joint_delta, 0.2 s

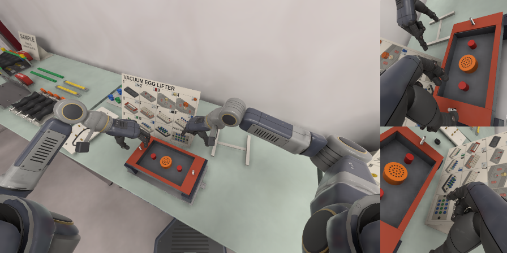R joints 39 66 -88 103 68 -60 -2, 444 -19 153, 0 0 -100, 45 90 0, 72, tips 15 -11 123, 15 106 124, 6 44 76, -10 41 66, -22 40 59. L joints 74 59 -77 107 91 -84 -48, 396 211 184, 0 0 -100, -24 97 -1, 53, tips 15 -13 124, 24 -81 126, 6 -81 125, -10 -41 66, -21 -39 59. Torso joints 671. Base. Head 0 52. Camera 109 1 675, 61 0 -79, 0 -100 0

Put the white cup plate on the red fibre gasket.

R500500500500500500500499t500500500i500500500m500500498l500500500 L500500500500500500500501t500500500i500500500m500500500l500500500 B500500500 E500499
